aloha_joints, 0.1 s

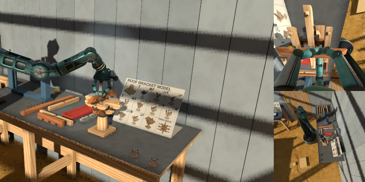R joints 0 65 54 18 -82 161, 710 46 238, -2 6 -100, -92 -40 0, 12, tips 0 -8 149, 6 4 152, -24 14 153. Torso joints 592. Base. Camera 761 -1360 696, 10 95 -29, 99 -8 7
[-0.006, 1.134, 0.938, 0.308, -1.435, 2.816, 0.08, 0.000, -0.008, 0.149, 0.006, 0.004, 0.152, -0.024, 0.014, 0.153, 0.592, 0.000, 0.000, 0.000]

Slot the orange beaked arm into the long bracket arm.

[-0.010, 1.089, 1.007, 0.307, -1.433, 2.808, 0.00, 0.000, -0.004, 0.146, -0.009, -0.005, 0.141, -0.004, 0.002, 0.144, 0.592, 0.000, 0.000, 0.000]
